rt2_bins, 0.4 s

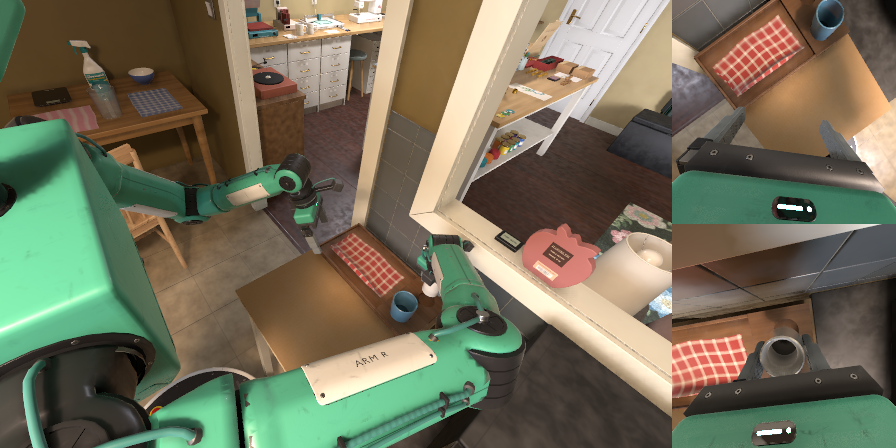R 777 -165 111, 25 0 -97, 3 -100 1, 52. L 545 98 233, 25 -24 -94, -69 -72 0, 110. Base. Camera 198 -358 855, 46 53 -71, 80 -60 8

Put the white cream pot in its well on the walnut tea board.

0 131 128 113 128 128 128 156 128 128 128 128 128 128 1 128 128 128
